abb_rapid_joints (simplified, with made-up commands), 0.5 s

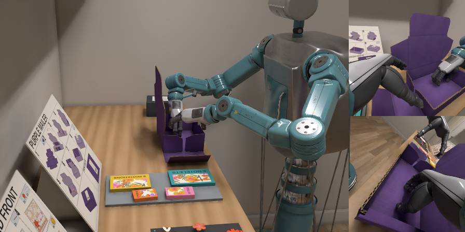R joints 47 29 -37 92 70 -81 -43, 498 -128 18, -1 -1 -100, 17 98 -1, 47, tips 16 15 125, 21 77 125, 4 77 125. L joints 56 51 -61 121 43 -39 77, 495 69 125, 1 -70 -72, -99 11 -12, 96, tips 15 12 123, 21 -106 124, 4 -107 126. Torso joints 275. Base. Camera 763 1418 627, -15 -93 -32, -99 15 2
T_ROB_R: MoveAbsJ [47.0,28.7,-37.1,92.1,70.1,-80.8,-43.3], v10, fine, tool0;
T_ROB_R: g_MoveTo 46.7;
T_ROB_R: Set_thumb [15.7,15.5,124.6];
T_ROB_R: Set_index [21.4,77.1,125.4];
T_ROB_R: Set_middle [3.7,77.3,125.1];
T_ROB_L: MoveAbsJ [55.6,51.0,-61.3,120.6,43.5,-39.4,76.5], v10, fine, tool0;
T_ROB_L: g_MoveTo 96.0;
T_ROB_L: Set_thumb [14.9,11.9,122.9];
T_ROB_L: Set_index [21.4,-105.9,124.2];
T_ROB_L: Set_middle [4.2,-106.7,125.5];
Set_torso [274.8];
Set_base [0.0,0.0,0.0];

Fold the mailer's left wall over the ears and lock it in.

T_ROB_R: MoveAbsJ [46.5,28.5,-37.4,91.5,69.7,-80.2,-43.9], v10, fine, tool0;
T_ROB_R: g_MoveTo 46.6;
T_ROB_R: Set_thumb [15.6,15.8,124.5];
T_ROB_R: Set_index [21.2,77.3,124.8];
T_ROB_R: Set_middle [4.7,77.7,125.9];
T_ROB_L: MoveAbsJ [68.4,53.1,-67.1,118.6,58.0,-47.6,54.2], v150, fine, tool0;
T_ROB_L: Set_thumb [14.9,12.0,122.9];
T_ROB_L: Set_index [21.3,-105.6,124.7];
T_ROB_L: Set_middle [4.1,-106.8,125.5];
Set_base [0.1,-0.2,0.0];
